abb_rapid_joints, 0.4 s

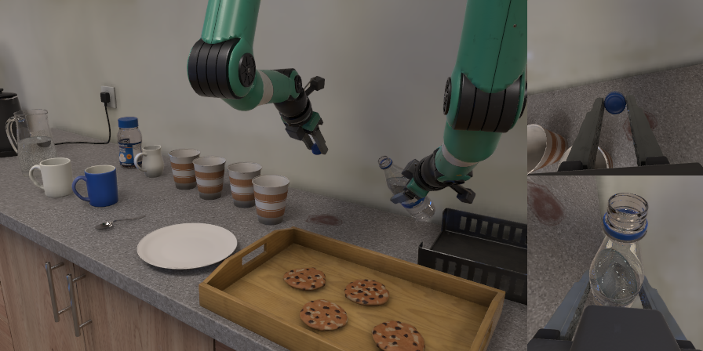R joints -31 6 55 83 -17 -144, 348 91 113, 55 67 -51, 73 -9 67, 58. L joints 21 -33 118 6 -39 161, 261 282 189, 70 20 -69, 15 -98 -13, 30. Torso joints 594. Base. Camera -557 -403 472, 65 69 -32, 73 -68 0
T_ROB_R: MoveAbsJ [-30.8,5.6,54.7,82.8,-17.2,-144.2], vmax, fine, tool0;
T_ROB_R: g_MoveTo 57.8;
T_ROB_L: MoveAbsJ [21.3,-32.5,118.3,6.5,-39.5,161.0], vmax, fine, tool0;
T_ROB_L: g_MoveTo 29.5;
Set_torso [594.1];
Set_base [0.0,0.0,0.0];

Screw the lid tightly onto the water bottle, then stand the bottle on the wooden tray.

T_ROB_R: MoveAbsJ [-30.8,5.5,54.9,82.9,-17.1,-144.3], vmax, fine, tool0;
T_ROB_R: g_MoveTo 53.3;
T_ROB_L: MoveAbsJ [-1.4,-38.5,122.5,12.2,-33.5,160.5], vmax, fine, tool0;
T_ROB_L: g_MoveTo 25.1;
Set_base [0.0,-0.1,0.0];
